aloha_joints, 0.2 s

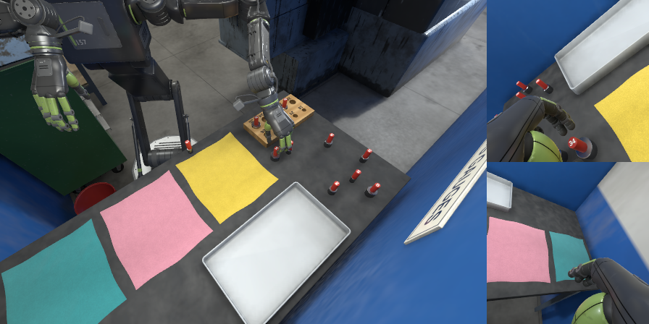R joints 107 12 -87 110 -109 96 -84, 424 45 273, 0 0 -100, 100 0 0, 96, tips 15 -12 123, 21 106 124, 4 106 125, -13 107 122, -28 104 102. L joints 54 91 -72 95 56 -46 58, 429 591 77, 1 0 -100, -81 -59 -1, 40, tips 15 -20 124, 24 -74 126, 7 -74 126, -10 -40 66, -21 -39 60. Torso joints 459. Base. Camera 916 457 705, -56 3 -83, 7 100 -1
[0.940, 1.595, -1.260, 1.654, 0.986, -0.798, 1.007, 0.41, 0.015, -0.020, 0.124, 0.024, -0.074, 0.126, 0.007, -0.074, 0.126, -0.010, -0.040, 0.066, -0.021, -0.039, 0.060, 1.863, 0.208, -1.513, 1.912, -1.903, 1.667, -1.463, 1.00, 0.015, -0.012, 0.123, 0.021, 0.106, 0.124, 0.004, 0.106, 0.125, -0.013, 0.107, 0.122, -0.028, 0.104, 0.102, 0.459, 0.000, 0.000, 0.000]

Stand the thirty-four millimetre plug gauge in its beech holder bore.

[0.921, 1.573, -1.274, 1.623, 0.968, -0.766, 1.020, 0.41, 0.015, -0.020, 0.124, 0.024, -0.074, 0.126, 0.007, -0.075, 0.125, -0.010, -0.040, 0.066, -0.021, -0.039, 0.060, 1.863, 0.208, -1.513, 1.911, -1.903, 1.667, -1.463, 1.00, 0.015, -0.012, 0.123, 0.021, 0.106, 0.124, 0.004, 0.106, 0.125, -0.013, 0.107, 0.122, -0.028, 0.104, 0.102, 0.459, 0.000, 0.000, 0.000]
